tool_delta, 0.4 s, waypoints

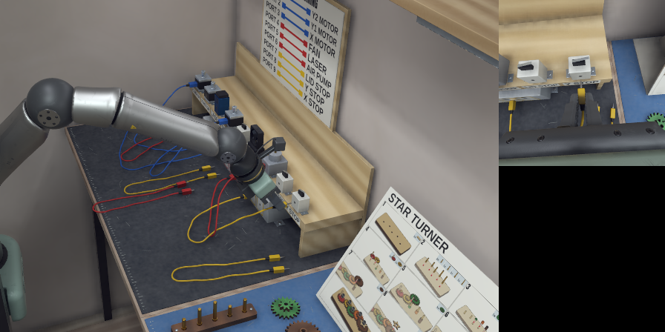R 105 882 1227, 53 82 24, 41 0 -91, 11. Camera 1025, 2 54 84, 100 -4 0

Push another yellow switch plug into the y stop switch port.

R522499516500500500489
